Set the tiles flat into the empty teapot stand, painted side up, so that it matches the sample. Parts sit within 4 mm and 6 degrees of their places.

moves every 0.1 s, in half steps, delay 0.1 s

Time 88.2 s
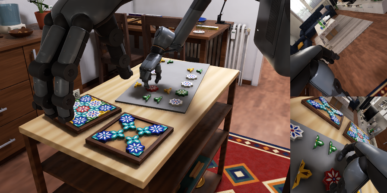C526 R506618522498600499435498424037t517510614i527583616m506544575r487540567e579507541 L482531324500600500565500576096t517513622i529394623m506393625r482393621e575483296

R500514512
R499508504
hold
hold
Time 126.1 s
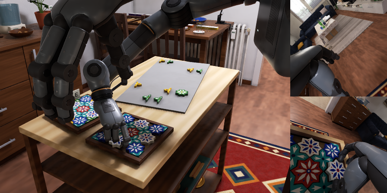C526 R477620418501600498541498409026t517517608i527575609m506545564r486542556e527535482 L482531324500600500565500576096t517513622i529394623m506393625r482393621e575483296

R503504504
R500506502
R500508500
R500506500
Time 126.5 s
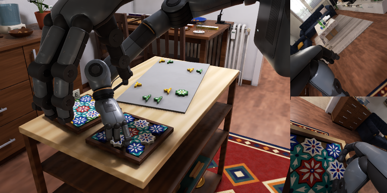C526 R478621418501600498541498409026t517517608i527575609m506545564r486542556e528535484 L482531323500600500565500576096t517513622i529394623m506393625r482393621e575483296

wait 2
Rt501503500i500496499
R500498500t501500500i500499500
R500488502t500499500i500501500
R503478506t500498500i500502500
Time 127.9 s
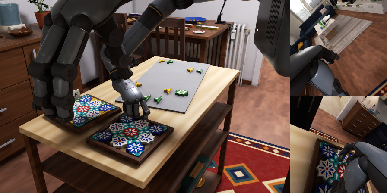C526 R491613446500600499556499417030t517515608i527578609m506544573r487540566e533523506 L482531324500600500565500576096t517513622i529394623m506393625r482393621e575483296

R563504621502478498500m500500501
R562504619502476498500
R560502619500476498500
R560502619500478500500
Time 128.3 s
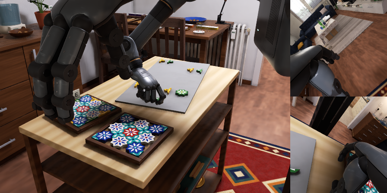C526 R504613471500600499569499427030t517515608i527578609m506544575r487540566e544518521 L482531324500600500565500576096t517513622i529394623m506393625r482393621e575483296

R561504621502478500500
R560508619502478498500
R555518608500480498500e544484528
R547526591500484498500e531488518
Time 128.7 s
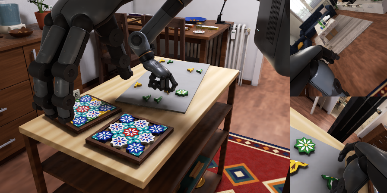C526 R518614498499600498580500440030t517515608i527578609m506544575r487540566e558513532 L482531324500600500565500576096t517513622i529394623m506393625r482393621e575483296

R536528570502488498500e520496511
R525524547502492500500
R514518528502494500500 L500502498
R508512515
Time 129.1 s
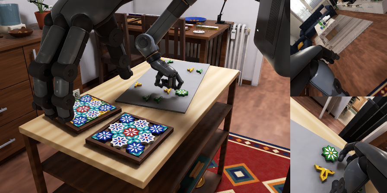C526 R524619510499600499584500446030t517515608i527578609m506544575r487540566e561513534 L482531324500600500565500576096t517513622i529394623m506393625r482393621e575483296

R503508506
R500504502500500500500
hold
hold
R500504500t500503500i500497500
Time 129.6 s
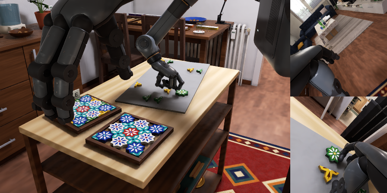C526 R524620510500600499585500447030t517515608i527578609m506544575r487540566e561514534 L482531323500600500565500576096t517513622i529394623m506393625r482393621e576483296

R500506500t500505500i500495500
R500508500
R500508500t500504500i500495500
R500508500t500503500i500495500
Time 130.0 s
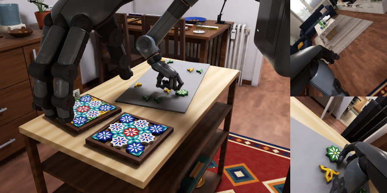C526 R524621511500600499585500447022t517519608i526573609m506544575r487540566e561514534 L482531323500600500565500576096t517513622i529394623m506393625r482393621e576483296

R500506500i500495500
R500506500t500502500i500495500
R500506500t500503500i500495500
R500508500t500503500i500495500
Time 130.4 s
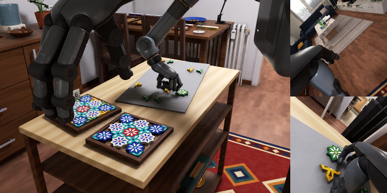C526 R524622511500600499585500447017t517522608i526567609m506544575r487540566e561515534 L482531323500600500565500576096t517513622i529394623m506393625r482393621e576483296

Rt500503500i500495500
R500506500t500504500i500495500
R500506500i500495500
R500508500t500504500i500495500
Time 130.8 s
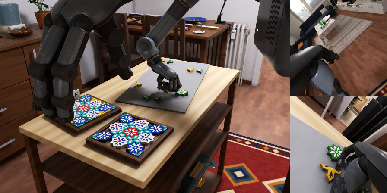C526 R524623510500600499585500447008t518527608i525560609m506544575r487540566e561515534 L482531323500600500565500576096t517513622i529394623m506393625r482393621e576483296

Rt500504500i500494500
R500504500t500504500i500494500
R500504500t500504499i500494499
Rt500504499
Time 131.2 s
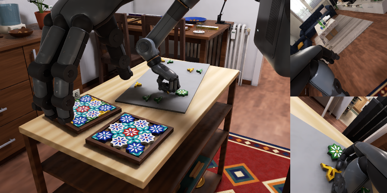C526 R524623510500600499585500447000t517532608i524553609m506544575r487540566e560516534 L482531323500600500565500576096t517513622i529394623m506393625r482393621e576483296

Rt500504500
Rt500500499
Rt501502499i500497498m500500499r500500499
Rt501503498i500496497m500500497r500500497
Rt501504499i500495498
Rt501505498i500494497m500500497r500500497
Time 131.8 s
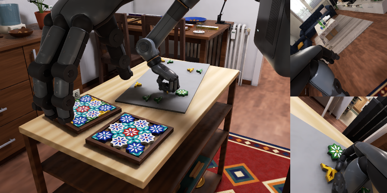C526 R524623510499600499585500447000t517533607i524552609m506544573r487540564e560516534 L482531323500600500565500576096t517513622i529394623m506393625r482393621e576483296

R500500500t501506498m500500497r500500497
R500492500i500494496m500500497r500500497
R499480496t501507497m500500497r500500497
R496472482
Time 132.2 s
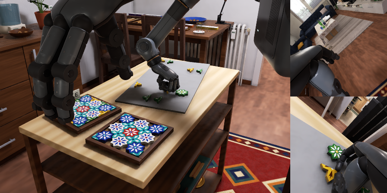C526 R524622510500600499585500447000t517533608i524551609m506544569r487540561e561515534 L482531323500600500565500576096t517513622i529394623m506393625r482393621e576483296

R493468465500502500500i500493496m500500497r500501498
R490470441500504498500
R487474421500506498500m500500497r500501498
R483484401500508500500
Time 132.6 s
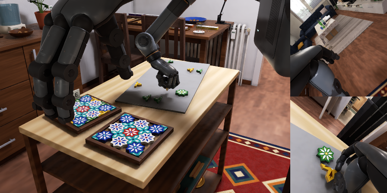C526 R523616503500600499584500445000t517533608i524551609m506544566r487541558e561512534 L482531323500600500565500576096t517513622i529394623m506393625r482393621e576483296

R481494390500508500500
R480500386500508500500m500501499r500501499e456504470
R480502384498508500500e449506465
R480504384498508500500
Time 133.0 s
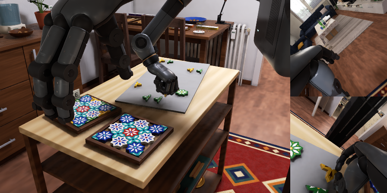C526 R519613477500600500580500440000t517533608i524551609m506545564r487542557e550513527 L482531323500600500565500576096t517513622i529394623m506393625r482393621e576483296

R482504383500508500500
R480502384500508500500
R480502384498508502500
R480502384498508502500
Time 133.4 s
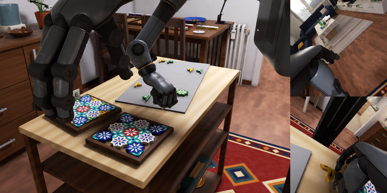C526 R515613452501600500576499435000t517533608i524551609m506545564r486542556e539518516 L482531323500600500565500576096t517513622i529394623m506393625r482393621e576483296

R482502385498508500500
R482504397498508500500
R484510413498506502500
R489516435498504502500
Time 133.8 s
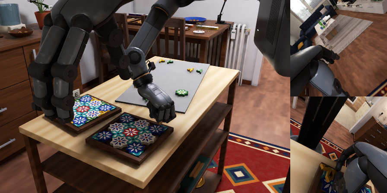C526 R511614428501600499572499431000t517533608i524551609m506545564r486542556e531523502 L482531323500600500565500576096t517513622i529394623m506393625r482393621e576483296

R494518456500504500500
R496518472
R496514486
R497508496
